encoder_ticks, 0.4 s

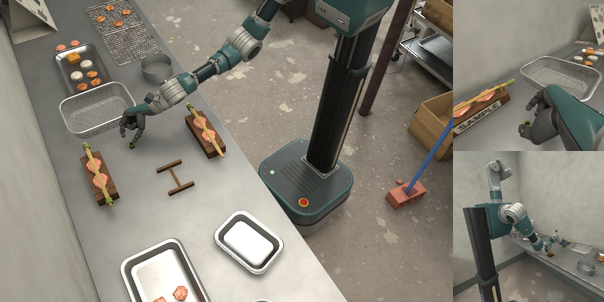R joints 28 10 -10 62 -21 -46 101, 728 -243 55, 61 26 -75, 39 -92 -1, 18, tips 15 24 125, 15 70 125, 7 43 74, -10 40 66, -22 39 59. Torso joints 801. Base. Camera 1009 662 1134, -37 -48 -80, -79 62 -1
2372,2161,1930,2759,1814,1524,3192,18,15,24,125,15,70,125,7,43,74,-10,40,66,-22,39,59,801,0,0,2048

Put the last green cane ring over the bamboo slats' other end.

2375,2181,1886,2731,1822,1545,3236,17,14,24,125,15,70,125,7,43,74,-10,40,65,-21,39,59,801,0,0,2048
